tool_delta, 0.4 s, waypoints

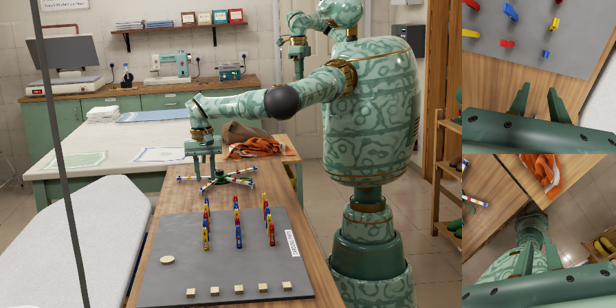R 251 270 2053, 0 100 0, 44 0 90, 21. L -109 482 1507, 0 100 -1, -100 0 -4, 33. Base. Camera 598, -2 27 96, 100 7 0

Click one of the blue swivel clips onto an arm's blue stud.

R500500500500501500500 L559503517500500503500 B500500500
